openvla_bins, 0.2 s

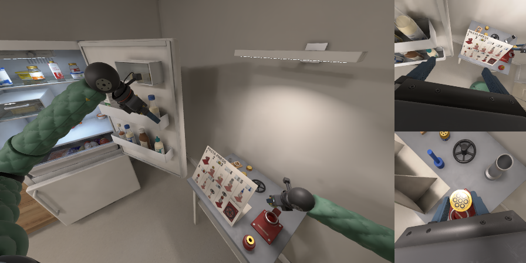R 415 375 712, -1 49 87, 100 -2 2, 49. L -206 -72 570, 38 43 82, 70 45 -56, 110. Base. Camera 1685, 0 -84 -54

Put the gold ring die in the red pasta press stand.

120 147 109 130 137 136 91 128 128 128 128 128 128 255 128 128 128
